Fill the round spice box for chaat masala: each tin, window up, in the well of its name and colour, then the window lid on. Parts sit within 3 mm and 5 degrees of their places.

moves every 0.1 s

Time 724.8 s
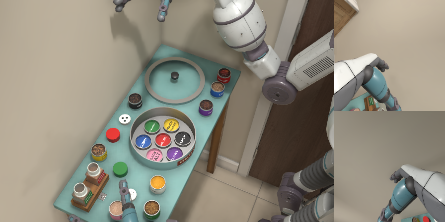C554 R477693477447509415416511553119t521486652i530630654m506630655e594778479 L454740354446509584581478554119t521513652i530370654m506370654e609773299

hold
Li499500500m500502500
Li497500500m500524498
Li494500500m500554482
Li493500499m502566454
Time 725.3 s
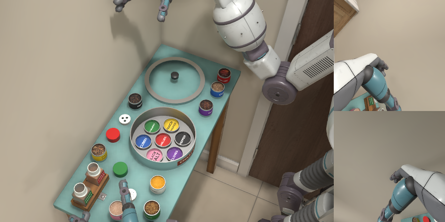C554 R477693477448509415416511553119t521486652i530630654m506630655e594778479 L454740354446509584581478554109t521514652i527370653m505398651e609773299

Lm503548449
Lm502521463
hold
Lm500502492
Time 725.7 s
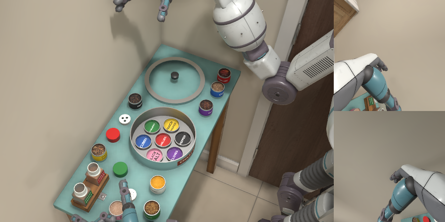C554 R477693477448509415416511553119t521486652i530630654m506630655e594778479 L454740354446509584581478554083t521514652i522375654m508446598e609773299

Li499501500m500500494
L501502507499501500500t500497501i499504500
L502506517497503500500t500493501i500507500
L503511530494504500500t500490501i500507499
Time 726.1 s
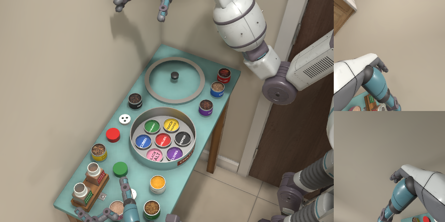C554 R477693477447509415416511553119t521486652i530630654m506630655e594778479 L454741359448511585582480553074t522509653i521383656m508445593e609774299

L505515541492506499500t500489501i500507499
L506518547491507499500t500490500i500507499
L506518549491507500500t500490500i500508500
L506518550491506500500t500489500i500510500e489508515
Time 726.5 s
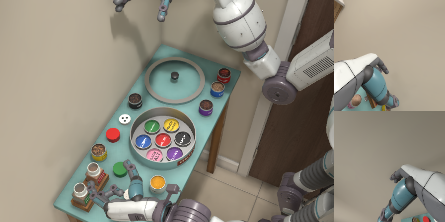C554 R477693477447509415416511553119t521486652i530630654m506630655e594778479 L457750379456523587587486547056t522495653i522393655m508445593e605777305

L506518549491506499500t500489500i500505500e488508516
L506518549492506499500t500490500i500505500e488508518
L506518550492506500500t500499500i500503500e488509520
L507519550492506499500t500490499i501515499m500500497e488509522
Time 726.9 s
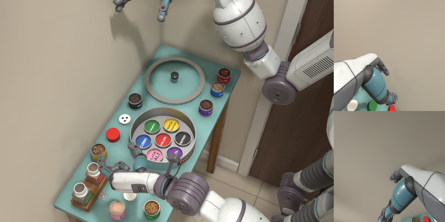C554 R477693477447509415416511553119t521486652i530630654m506630655e594778479 L460757398463533587590490542044t522486653i522398655m508445593e600781313

L506519549492506499500t500499500i500502500m501500500
L506518550492506499500t500496500i500503500
L506519550492507499500t500502500i499494500m500500502
L506519550492506500500
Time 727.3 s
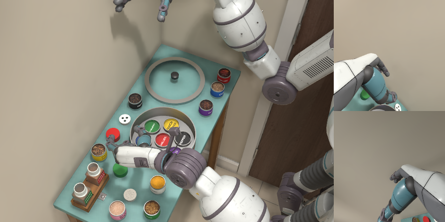C554 R477693477447509415416511553119t521486652i530630654m506630655e594778479 L463767422472545585594495534039t522483653i521402654m509445593e595784325

L506519549492506500500
L506519550492506499500e484504525
L506518550492506499500e482503525
L506519550492506499500e481502523
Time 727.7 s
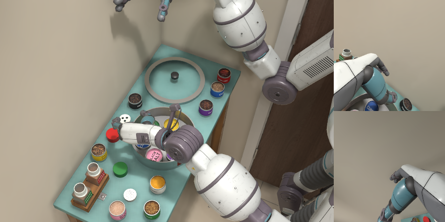C554 R477693477447509415416511553119t521486652i530630654m506630655e594777479 L466776444480555581597498526040t522484653i521400654m508445593e589787337

L506521550492507499500e472499513
L505519549492507500500e470498514
L504520546491506500500e473497518
L503519540493505499500e471495511
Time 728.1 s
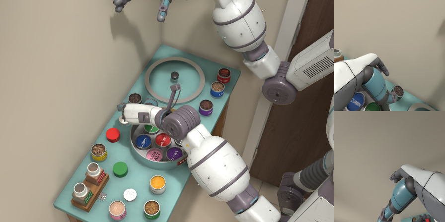C554 R477693476447509415416511553119t521486652i530630654m506630655e594778479 L469785465487565575599500517040t522484653i521400654m508445593e578786345

L502517531496504500500e477495507
L501515518498502500500e490499506
L500506508
hold
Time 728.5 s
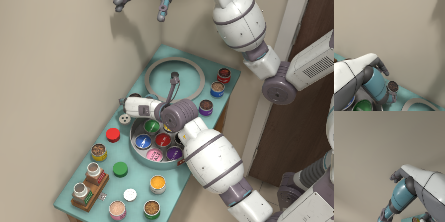C554 R477693477447509415416511553119t521486652i530630654m506630655e594778479 L469790471489567574599500515040t522484653i521400654m508445593e572785348

hold
L500501499
hold
hold
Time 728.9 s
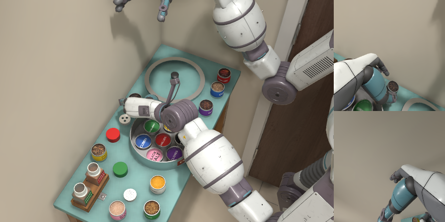C554 R477693477447509415416511553119t521486652i530630654m506630655e594778479 L469790471489567574599500515040t522484653i521400654m508445593e572785347

L499503502
L497508504
L496513506e494498501
L495515509e486495497
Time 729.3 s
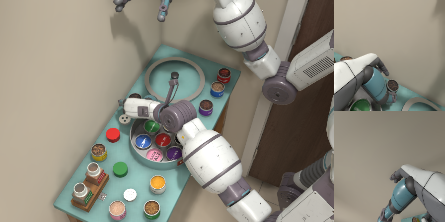C554 R477693477447509415416511553119t521486652i530630654m506630655e594778479 L468794473489567574599500515040t522484653i521400654m508445593e571785348

L495515510e487496499
L497515511e494499505
L499513509
L500507507
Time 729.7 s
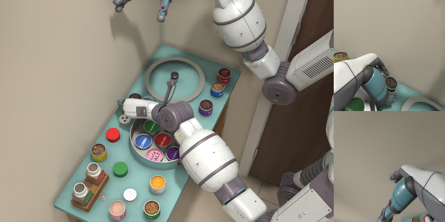C554 R477693477447509415416511553119t521486652i530630654m506630655e594778479 L467799477489567574599500515040t522484653i521400654m508445593e568784349

L500504504
hold
hold
Lt500499500
Lt500495500i500504500
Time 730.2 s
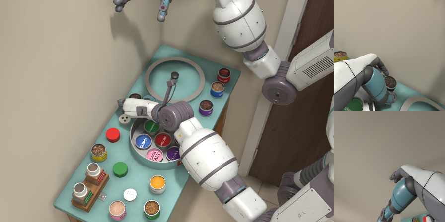C554 R477693477448509415416511553119t521486652i530630654m506630655e594778479 L467800478489567574599500515040t522483653i521400654m508445593e568784350

Lt500492500i501507500
Lt500489500i501510500
Lt500489500i501511500
Lt500495500i501507500
